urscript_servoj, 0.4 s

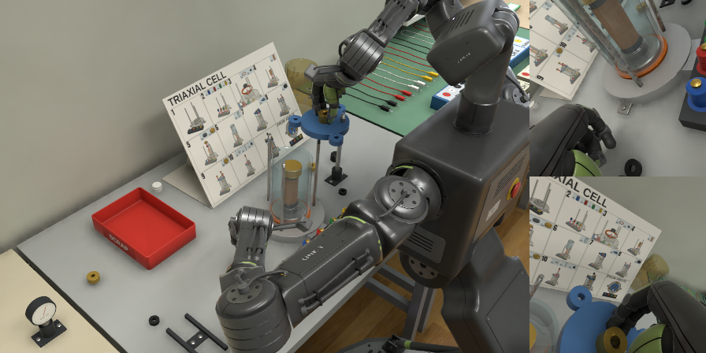R joints 128 12 -92 117 96 -103 124, 356 -11 276, 0 -3 -100, 91 -42 2, 24, tips 15 26 124, 24 65 126, 6 65 125, -10 43 56, -22 42 51. L joints 110 89 -133 137 63 -39 16, 324 254 34, -2 0 -100, -77 64 1, 18, tips 17 -24 106, 17 -71 108, 6 -43 74, -10 -40 66, -21 -39 60. Torso joints 364. Base. Camera -288 909 965, 53 -59 -62, -74 -67 1
servoj([2.2291, 0.2065, -1.6140, 2.0350, 1.6697, -1.7894, 2.1671]) # right
rq_move(191) # right
set_thumb([0.015, 0.026, 0.124]) # right
set_index([0.024, 0.065, 0.126]) # right
set_middle([0.006, 0.065, 0.125]) # right
set_ring([-0.010, 0.043, 0.056]) # right
set_little([-0.022, 0.042, 0.051]) # right
servoj([1.9215, 1.5559, -2.3259, 2.3998, 1.1067, -0.6754, 0.2820]) # left
rq_move(207) # left
set_thumb([0.017, -0.024, 0.106]) # left
set_index([0.017, -0.071, 0.108]) # left
set_middle([0.006, -0.043, 0.074]) # left
set_ring([-0.010, -0.040, 0.066]) # left
set_little([-0.021, -0.039, 0.060]) # left
set_torso([0.364])
set_base([0.000, 0.000, 0.0000])

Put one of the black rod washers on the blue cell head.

servoj([2.2286, -0.0087, -1.6581, 1.7565, 1.7684, -1.8847, 2.3678]) # right
rq_move(231) # right
set_thumb([0.017, 0.050, 0.116]) # right
set_index([0.022, 0.051, 0.121]) # right
set_middle([0.006, 0.053, 0.121]) # right
set_ring([-0.010, 0.043, 0.055]) # right
servoj([1.9206, 1.5550, -2.3268, 2.4008, 1.1026, -0.6741, 0.2853]) # left
rq_move(206) # left
set_middle([0.006, -0.044, 0.074]) # left
set_base([0.000, 0.000, -0.0001])
